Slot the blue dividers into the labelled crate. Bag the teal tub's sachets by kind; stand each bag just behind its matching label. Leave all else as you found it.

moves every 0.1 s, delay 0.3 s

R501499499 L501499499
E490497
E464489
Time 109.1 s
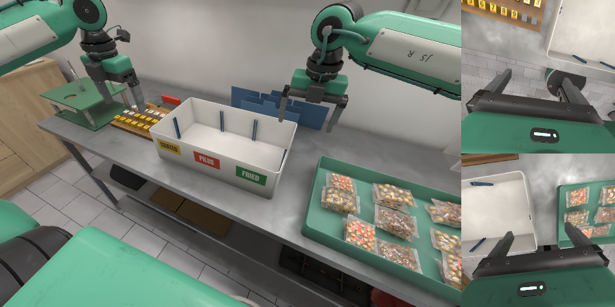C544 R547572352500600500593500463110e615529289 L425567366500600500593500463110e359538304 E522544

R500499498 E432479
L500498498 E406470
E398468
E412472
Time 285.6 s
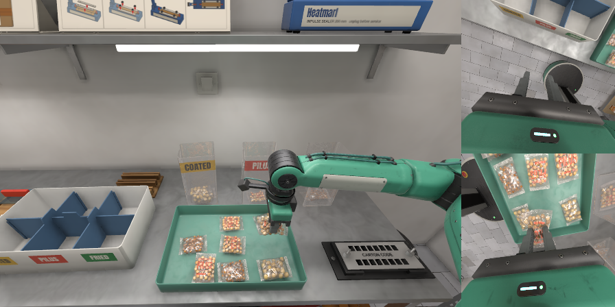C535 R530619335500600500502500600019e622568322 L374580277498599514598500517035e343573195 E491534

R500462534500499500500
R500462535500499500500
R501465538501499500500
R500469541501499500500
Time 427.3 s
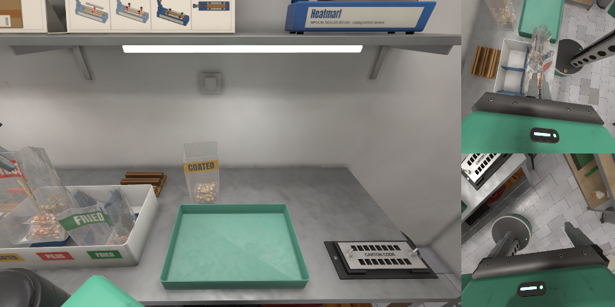C534 R636580243507599513591500459110e644565152 L376567333557582502503500400003e347562247 E526534

hold
hold
hold
hold
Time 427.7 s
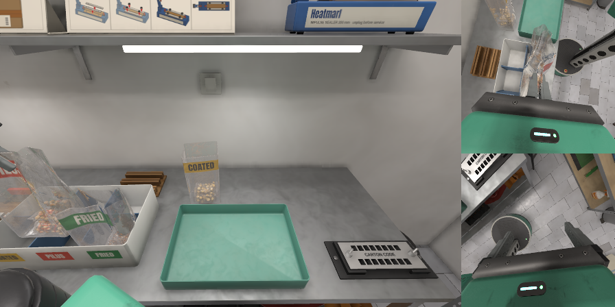C534 R636580243507599513591500459110e644565152 L376567333557582502503500400003e347562247 E526534

hold
L500500499
L500508499e501493493
L500516500e501490489
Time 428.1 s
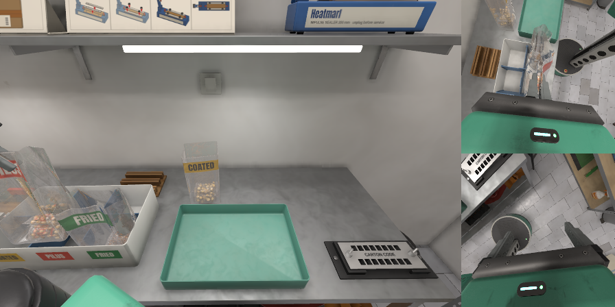C534 R636580243507599513591500459110e644565152 L376567333557582502503500400003e347562247 E526534

L502520499e501494490
Re500500499 L502521499e501499491
L498523499
L495523500
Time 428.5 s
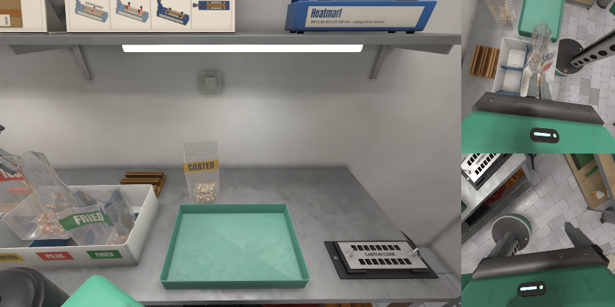C534 R636580243507599513591500459110e644565152 L376571333557582501503500400003e347560245 E526534

L497526500
L501532499
L502535499
L501536499
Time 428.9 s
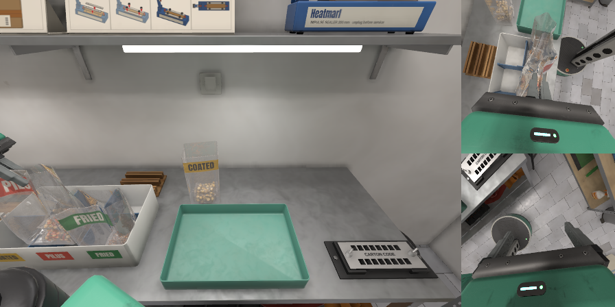C534 R636580243507599513591500459110e644565152 L375580333557582502503500400003e347560242 E526534

L500532499
L499528499
L499522499
L500514499
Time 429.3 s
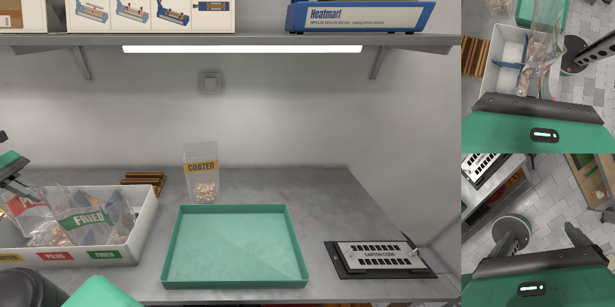C534 R636580243507599513591500459110e644565152 L376595333557582502503500400003e348562239 E526534

L500506499
L500501499500500501540
L500500500500500500540
L500500500500500500540
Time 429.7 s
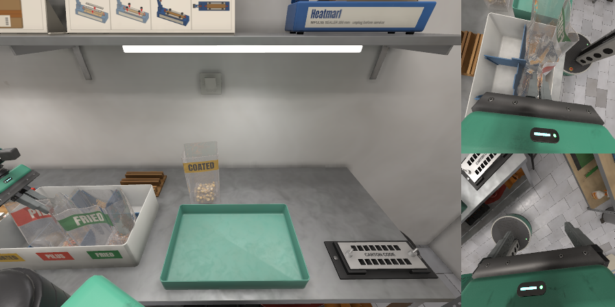C534 R636580243507599513591500459110e644565152 L376605333557582502503500400003e348563238 E526534

L500499500500500500540
L500499499500500500540
L500499499500500500540
L500500499500500500540
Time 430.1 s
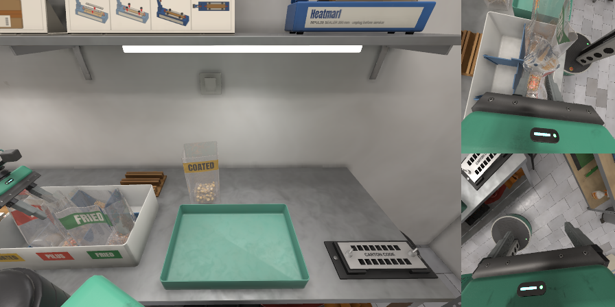C534 R636580243507599513591500459110e644565152 L375606333557582502503500400043e348563239 E526534

L500499499500500500534
hold
hold
hold
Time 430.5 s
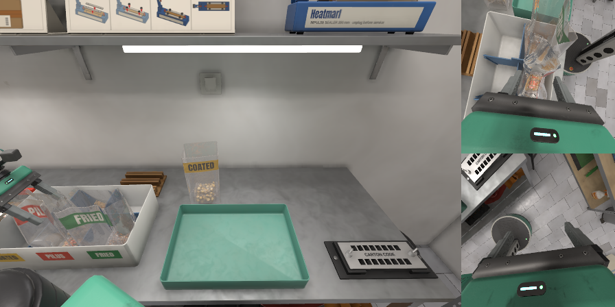C534 R636580243507599513591500459110e644565152 L375606333557582501503500400079e348563239 E526534

L500500500
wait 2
L500497499
L497486499
L493474499e500500500
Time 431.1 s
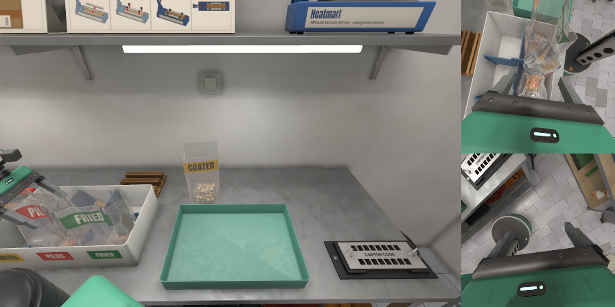C534 R636580243507599513591500459110e644565152 L375606333557582501503500400091e348563239 E526534

Re500500499 L491467499
L491467499
L492467499
L493469500
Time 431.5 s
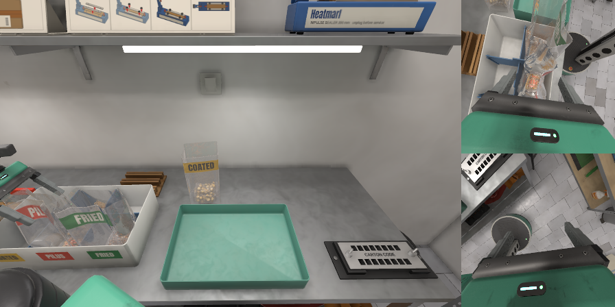C534 R636581243507599513591500459110e644565152 L374601333557582502503500400091e348564239 E526534

L496481499
L499493499
hold
hold
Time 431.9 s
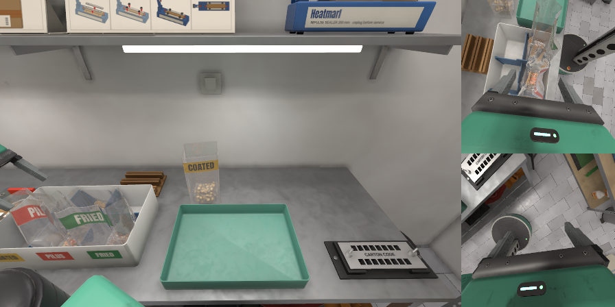C534 R636580243507599513591500459110e644565152 L370587333557582502503500400091e347562241 E526534

L518500511500499501518
L537500522500499502500
L546500527500499502500
L546500527500499502500
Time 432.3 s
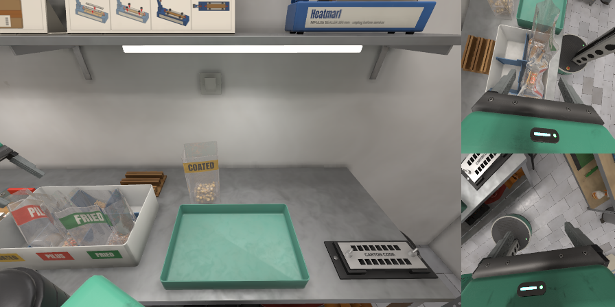C534 R636580243507599513591500459110e644565152 L370585333557582501503500400091e347561241 E526534

L545500526
L545500526500499501500
L545500526501498502500
L545500526
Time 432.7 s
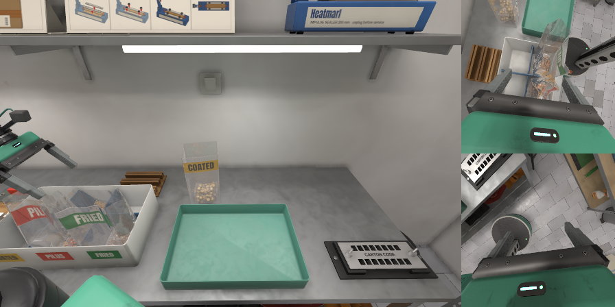C534 R636580243507599513591500459110e644565152 L387585343554584502504499400109e346559251 E526534

L545500525500499501500
L544500526500499502500
L545500526
L545500526501499502500
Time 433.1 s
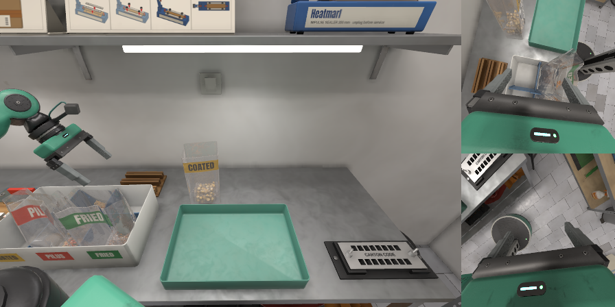C534 R636580243507599513591499459110e644565152 L407586355552585503506500400109e346558267 E526534

L544500525
L544500525500499501500
L545500526500498502500
L545500526
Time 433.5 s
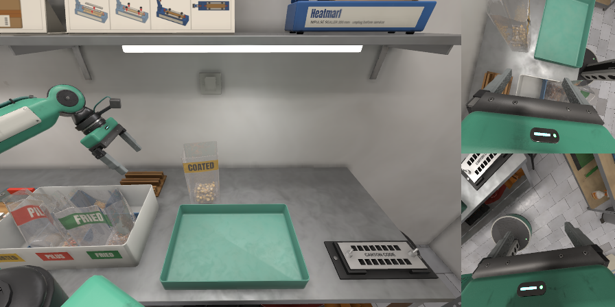C535 R636580243507599513591499459110e644565152 L426586367549587503507500400109e350558287 E526534

L545499526501499501500
Re501500500 L544499525501499502500e530502544
L544500525500499502500
L544499525500499502500
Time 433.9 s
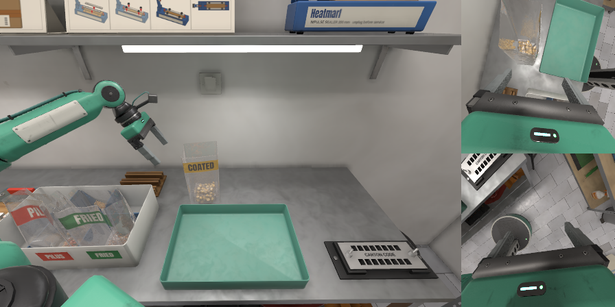C535 R636580242507599513591499459110e644565152 L445587378547588504509499400109e359561308 E526534

L539500522
L532499518501499501500
L519499511
L509499505
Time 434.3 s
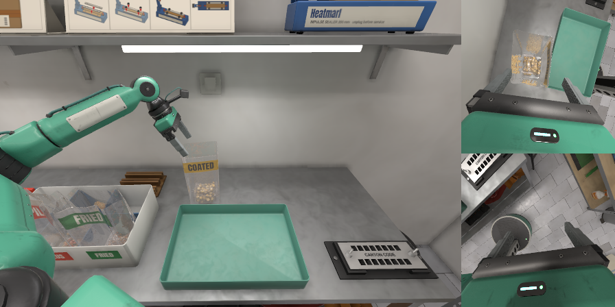C535 R636580242507599513591499459110e644565152 L464587390544590504510499401109e373562326 E526534

hold
hold
hold
L500500499
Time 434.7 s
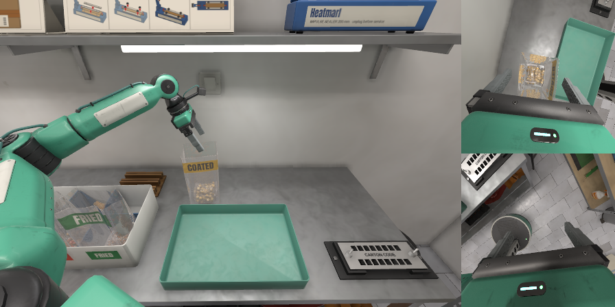C535 R636580242507599513591500459110e643565151 L473587395543590505511500401109e380562334 E526534

hold
hold
hold
L499499498
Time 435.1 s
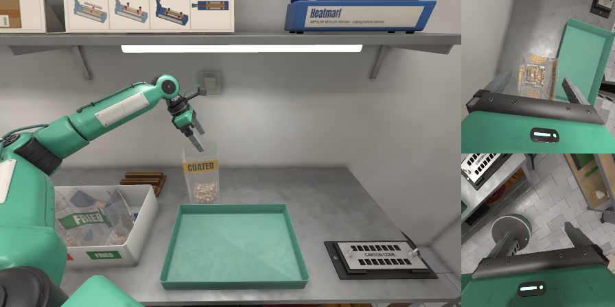C535 R636580242507599513591500459110e643565151 L473587396543590505511500401109e381562334 E526534

hold
hold
hold
L501508498501499494500
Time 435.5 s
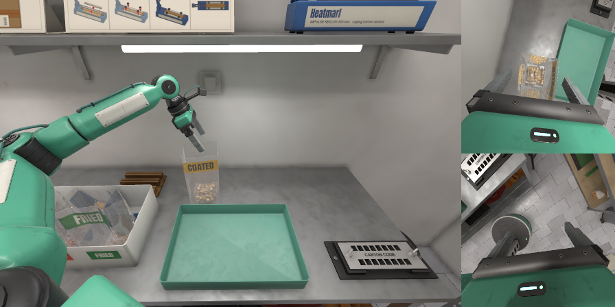C535 R636580242507599513591500459110e643565151 L473587395543590505511500401109e381562334 E526534

L502518496501498488500
L500522496501499489500
L500522498501499493500
L500523499
L500523499500500499500
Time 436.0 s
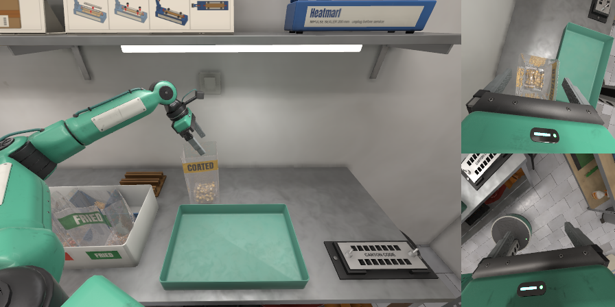C535 R636580242506599513591500459110e643565151 L474591395550586506513500401109e377564331 E526534

L500521499e498502498
L499519499e499501499
L499510499
L499503499500500500460
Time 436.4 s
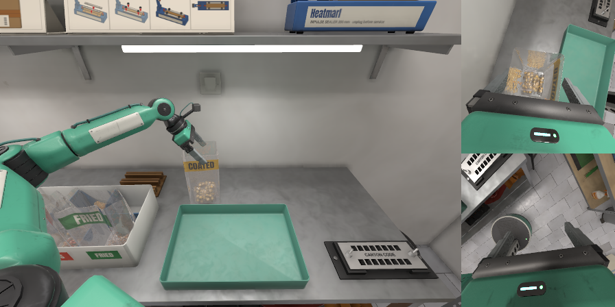C535 R636580242507599513591500459110e643565151 L474601394556583507513500401109e374567328 E526534

L500499499501500500460
L500498499500500500460
L499499499500500500460
L499500499500500500490
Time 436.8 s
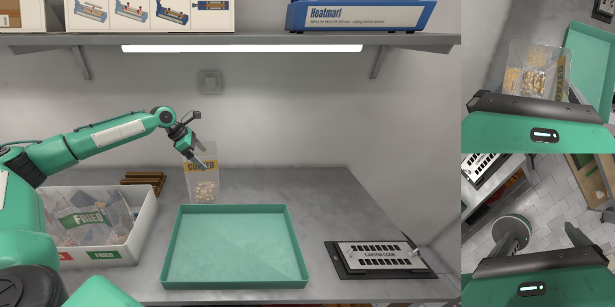C535 R636580242507599513591500459110e644565151 L474606394556583507513500401106e374567327 E526534

L499500499500500500490
L500498499500500500490
L500498499500500500490
L500500499500500500490
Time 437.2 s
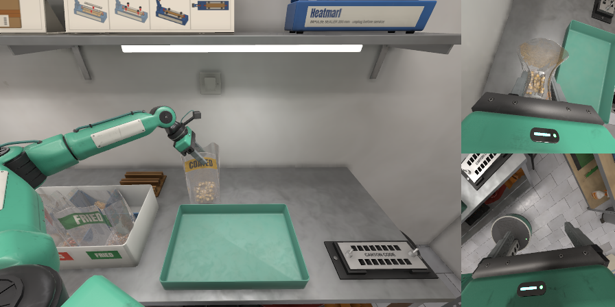C535 R636580242507599513591500459110e643565151 L474606394556583507513500401045e374567327 E526534

L499500499500500500490
L499500499500500500490
L499499499500500500490
L500499499500500500492
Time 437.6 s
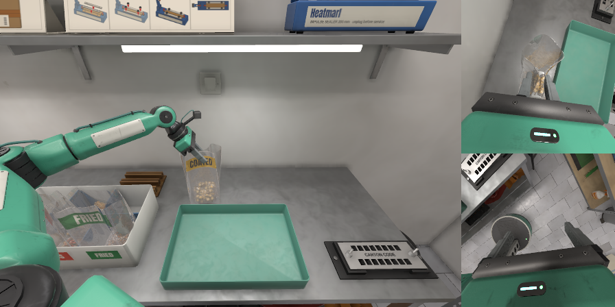C535 R636580242507599513591500459110e643565151 L474606394556583507513500401025e374567327 E526534

L500499499501500500494
hold
hold
L499486499
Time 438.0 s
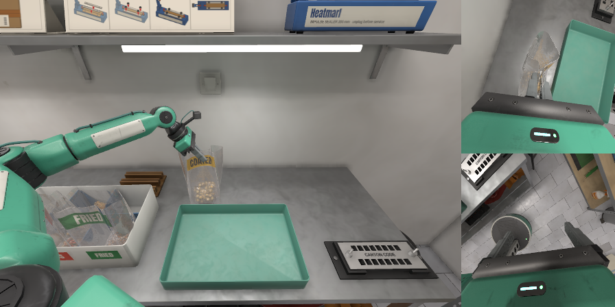C535 R636580242507599513591500459110e644565151 L474606394556583507513499401005e374568327 E526534

L499473498
L500466496
L500465493
L499465488
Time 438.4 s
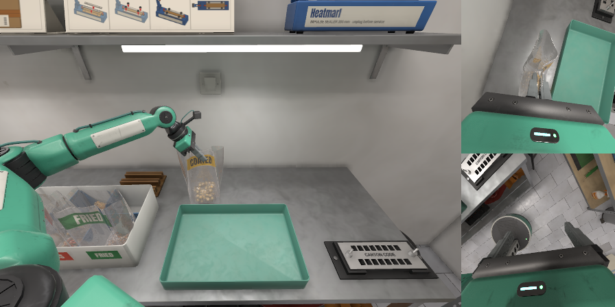C535 R636580242507599513591500459110e644565151 L474605394556583508513500401003e374567327 E526534

L498465482
L497466470499501499500
L496467461
L493469456500501500500
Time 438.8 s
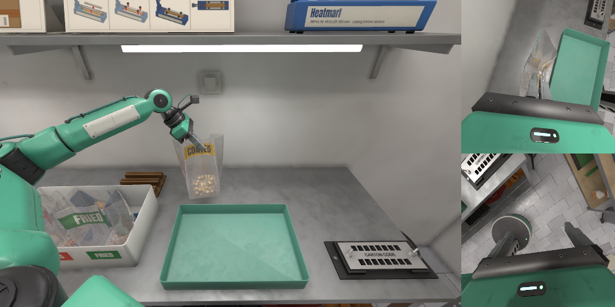C535 R636580242507599513591500459110e643565151 L474590392556583508513501401003e374564327 E526534

L488471456
L476476463500501500500
L463480473
L453485484499502500500
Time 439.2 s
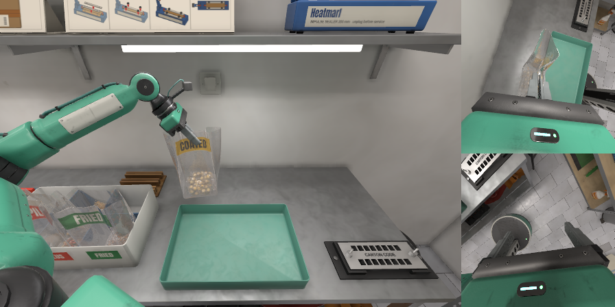C535 R636580242507599513591500459110e644565151 L473577377556583507512500401003e369561322 E526534

L447490493
L446494497
L446496498500501500500
L446497498e485500468
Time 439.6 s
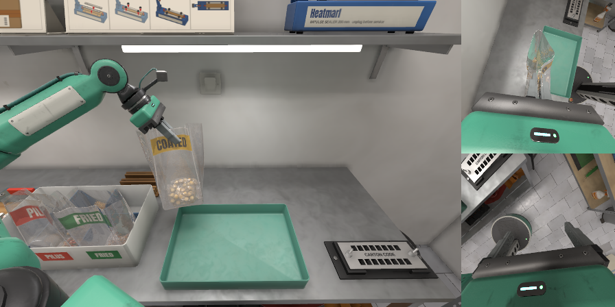C535 R636580242506599513591500459110e644565152 L459568365556583507511501401003e360560309 E526534

L446498499500501500500e488502472
L446499499e491502475
L446500499499501500500
L447500499
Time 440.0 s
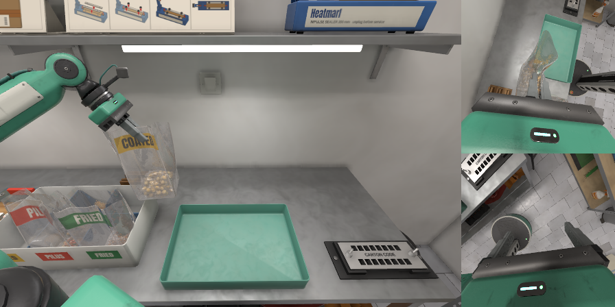C535 R636580242507599513591500459110e644565152 L436566364556582506510500400003e352559293 E526534

L447499499500501501500
L447499499
L447499499500501500500
L447499499500501500500
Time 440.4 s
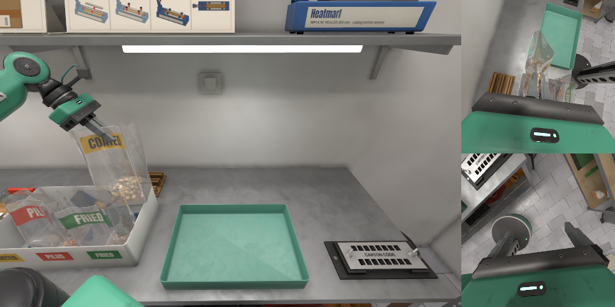C535 R636580242507599513591500459110e644565152 L413567364557582504508499400003e349560283 E526534

L447499499500501501500e499502497
L446499499500501501500e500503501
L447498500
L447498499500501501500e501494504
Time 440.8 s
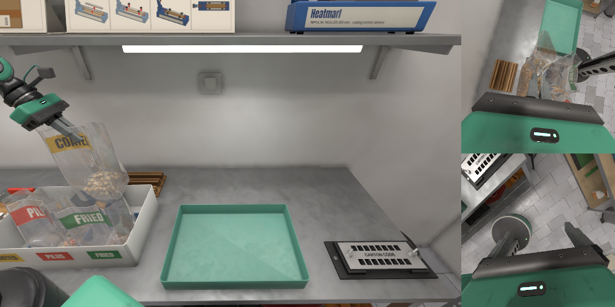C535 R636580242507599513591500459110e644565152 L390567364557582504507500400003e348559277 E526534

Re500501499 L448498499e502486504
L450499499500501501500e502481506
L452498499e504480507
L453497493501501501500e503474503
